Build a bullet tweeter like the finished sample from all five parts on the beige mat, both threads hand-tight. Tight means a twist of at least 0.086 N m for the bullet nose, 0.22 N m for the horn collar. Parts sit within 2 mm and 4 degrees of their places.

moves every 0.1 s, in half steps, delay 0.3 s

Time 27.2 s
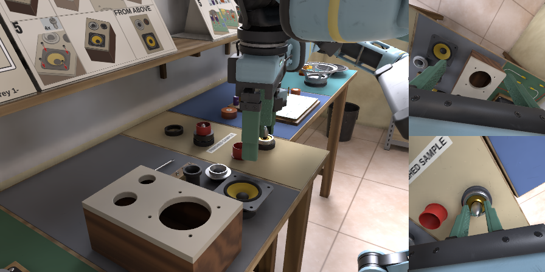C526 R544610473501600500576500564027e598549528 L520559363500600500468500405110e568512302

R500500500500392500500e499510503
R500500500500390500500
R500500500500390500500
R500500500500392500500e498510501
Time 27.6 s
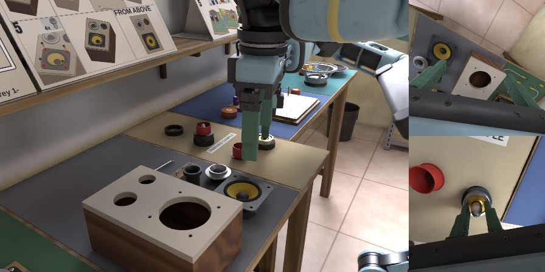C526 R544610473501600500504500600027e598552529 L520559363500600500468500405110e568512302

R500500500500392500500
R500498500498390501500e498508501
R500500500498392501500
R500502500500392500500
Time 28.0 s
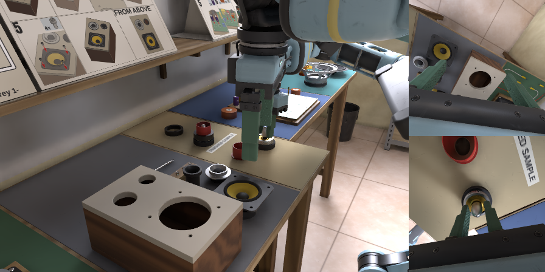C526 R544610473501600500429501570027e597554529 L520559363500600500468500405110e568512303

R500502500502390499500e497506499
R500500500500390500500
R500498500500392500500
R500500500500390500500
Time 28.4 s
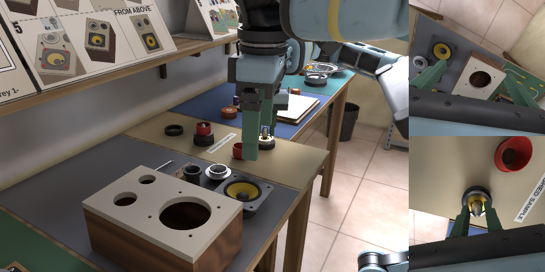C526 R544610473501600499400501495027e597557530 L520559363500600500468500405110e568512303

R500500500500390500500e497508499
R500500500500390500500
R500500500500392500500e501504502
R500500500500398500500
